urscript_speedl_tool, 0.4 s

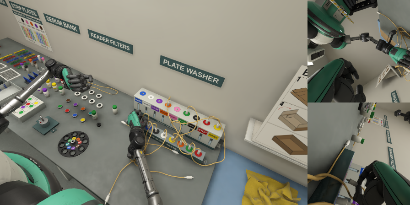R -8 675 573, 55 32 77, -79 -9 61, 0, tips 17 38 107, 19 52 108, 7 46 63, -10 43 55, -22 42 51. L -230 476 584, 99 -10 4, -4 0 100, 6, tips 17 -32 106, 18 -62 108, 6 -44 74, -10 -40 66, -21 -39 59. Base. Camera 754, 5 70 71, 100 -7 0

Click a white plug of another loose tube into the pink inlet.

speedl(in_tool([0.014, -0.003, 0.004, -0.01, 0.00, 0.02]), a=5) # right
rq_move(255) # right
set_thumb([-0.003, -0.004, 0.003]) # right
set_index([-0.001, 0.005, 0.001]) # right
set_middle([0.000, 0.000, 0.000]) # right
set_ring([0.000, 0.000, 0.000]) # right
set_little([0.000, 0.000, 0.000]) # right
speedl(in_tool([0.000, 0.000, 0.000, 0.00, 0.00, 0.00]), a=5) # left
rq_move(239) # left
set_thumb([0.000, 0.000, 0.000]) # left
set_index([0.000, 0.000, 0.000]) # left
set_middle([0.000, 0.000, 0.000]) # left
set_ring([0.000, 0.000, 0.000]) # left
set_little([0.000, 0.000, 0.000]) # left
set_base([0.000, 0.000, 0.000])
